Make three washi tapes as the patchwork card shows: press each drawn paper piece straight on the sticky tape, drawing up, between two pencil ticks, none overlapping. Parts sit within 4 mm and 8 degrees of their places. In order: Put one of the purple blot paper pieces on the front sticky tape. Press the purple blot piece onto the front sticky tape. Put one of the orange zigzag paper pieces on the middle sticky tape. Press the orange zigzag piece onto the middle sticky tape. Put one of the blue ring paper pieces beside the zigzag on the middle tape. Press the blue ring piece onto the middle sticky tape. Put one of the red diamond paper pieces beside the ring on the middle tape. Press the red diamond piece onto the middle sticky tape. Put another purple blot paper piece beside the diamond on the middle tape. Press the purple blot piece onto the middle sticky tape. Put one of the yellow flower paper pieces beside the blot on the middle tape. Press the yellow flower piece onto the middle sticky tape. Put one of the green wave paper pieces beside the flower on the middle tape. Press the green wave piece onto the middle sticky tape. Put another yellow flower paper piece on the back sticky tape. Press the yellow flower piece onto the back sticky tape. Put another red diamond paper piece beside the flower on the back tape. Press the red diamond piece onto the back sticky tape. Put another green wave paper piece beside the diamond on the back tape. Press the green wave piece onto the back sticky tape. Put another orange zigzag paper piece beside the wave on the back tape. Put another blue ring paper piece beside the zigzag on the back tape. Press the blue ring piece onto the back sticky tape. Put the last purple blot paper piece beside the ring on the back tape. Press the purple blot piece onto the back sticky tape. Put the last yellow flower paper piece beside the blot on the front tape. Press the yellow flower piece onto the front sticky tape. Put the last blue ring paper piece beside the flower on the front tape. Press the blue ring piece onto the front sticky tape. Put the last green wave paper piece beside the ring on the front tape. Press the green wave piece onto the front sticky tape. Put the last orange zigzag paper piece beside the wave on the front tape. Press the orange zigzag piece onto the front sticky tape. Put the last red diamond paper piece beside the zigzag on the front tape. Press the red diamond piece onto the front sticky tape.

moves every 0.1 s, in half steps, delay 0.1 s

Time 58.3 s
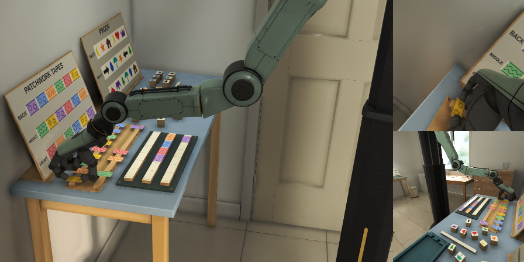C526 R418697560499600500401499515021t522528628i523584630m508552585r487549576e532618553

R522478507498518503500
R540474512498530503500
R557478516497544505500
R566484519496554507500
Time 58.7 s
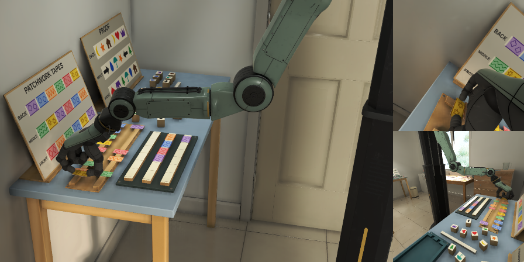C526 R424692561497600499405497531020t522528629i523584631m508553584r487549574e539621552

R570490522496558507500
R573494524496560507500
R576496523496562507500
R578498523494564506500
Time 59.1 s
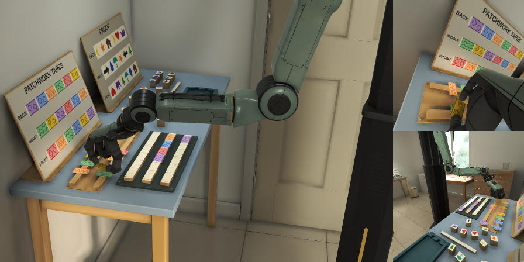C526 R437690566491600498424495565020t522528629i523584631m508552584r487549574e554626550

R582500525494568506500
R586502525496572507500
R591504526495576508500
R594508528493578507500
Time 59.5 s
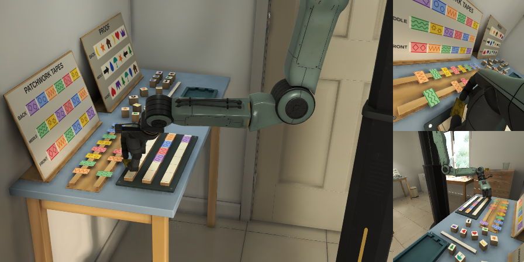C526 R457689572483598500473495596020t522528629i523584631m508552584r487549574e564628549

R585512524494570506500
R563514517498552503500
R538514511499532502500
hold
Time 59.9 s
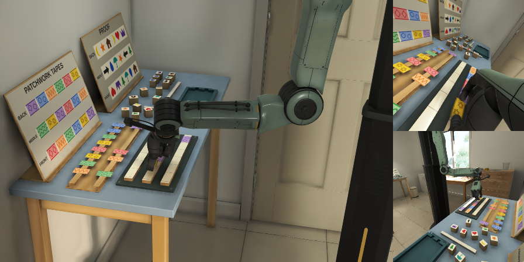C526 R473691576478597505518499598020t522528629i523584631m508552584r487549574e569628549

hold
hold
hold
R499506502499500497500
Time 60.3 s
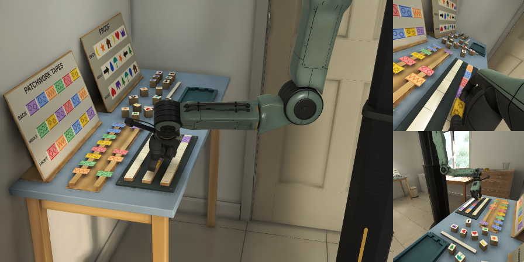C526 R474692577479598505521499598020t522528629i523584631m508552584r487549574e569628549

R496512502499500494500
R494512501
R497506501
hold
